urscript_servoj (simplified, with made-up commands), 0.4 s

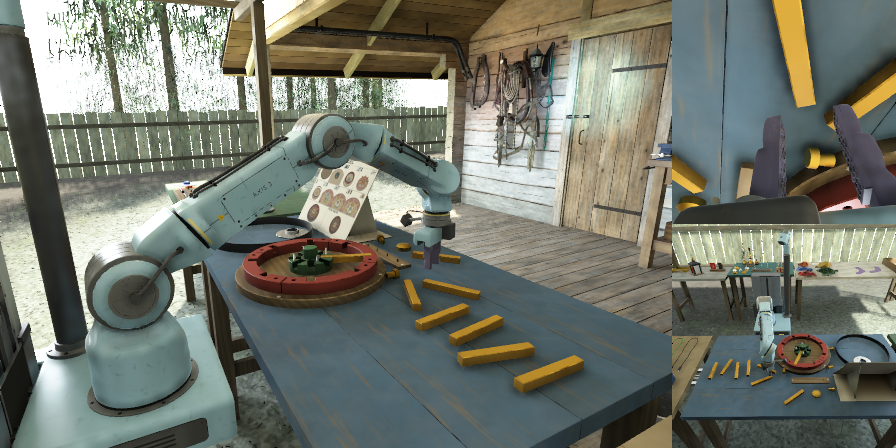R joints -6 55 0 61 -22 76 49, 719 72 69, 0 -1 -100, -90 -45 1, 33. Torso joints 509. Base. Camera 96 -670 413, 42 87 -25, 90 -44 -3
servoj([-0.1101, 0.9683, 0.0035, 1.0572, -0.3836, 1.3216, 0.8564])
rq_move(139)
set_torso([0.509])
set_base([0.000, 0.000, 0.0000])

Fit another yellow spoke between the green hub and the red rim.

servoj([-0.0671, 1.0267, 0.0088, 1.0596, -0.3539, 1.2366, 0.8454])
